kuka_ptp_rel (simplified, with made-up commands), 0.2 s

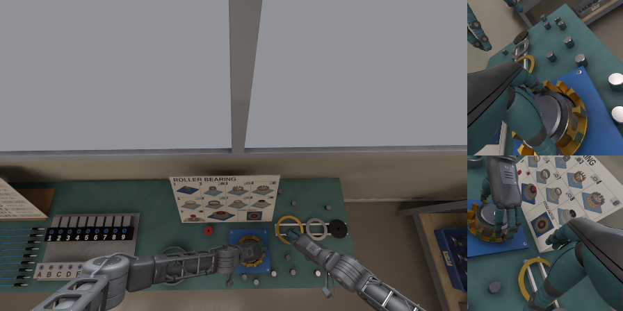R joints -38 54 -30 108 21 -11 -2, 177 -250 140, 0 1 -100, 70 72 1, 96, tips 15 -12 123, 21 106 124, 4 106 125, -13 107 122. L joints 14 16 -94 73 1 -20 19, 149 -75 44, 1 -1 -100, -20 98 -1, 96, tips 15 20 118, 21 -95 127, 5 -113 124, -13 -99 122. Torso joints 752. Base. Head 0 69. Camera 216 0 1030, 36 0 -93, 0 -100 0

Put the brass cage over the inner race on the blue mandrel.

L: PTP_REL {A1 -0.26, A2 -0.31, A3 0.12, A4 -0.85, A5 -0.24, A6 0.53, A7 0.02}
L: GRIP(94.7)
L: SET_thumb({thumb_x 0.4, thumb_y 4.3, thumb_z -1.2})
L: SET_middle({middle_x 0.0, middle_y -10.7, middle_z -1.6})
